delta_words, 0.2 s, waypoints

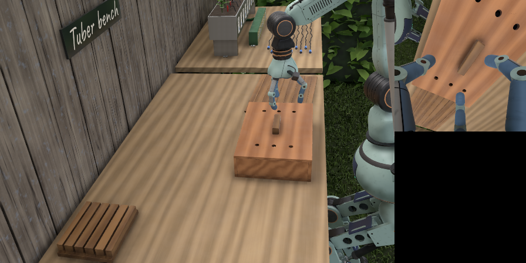R 230 659 1299, 4 100 -2, -97 4 23, 88, tips 0 -52 146, 45 26 147, -45 26 147. Base. Camera 846, -4 50 86, 100 9 0

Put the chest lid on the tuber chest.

R right 3 up 7 tipaway 0 open 1t500501500i500500500m499500500 B500500500
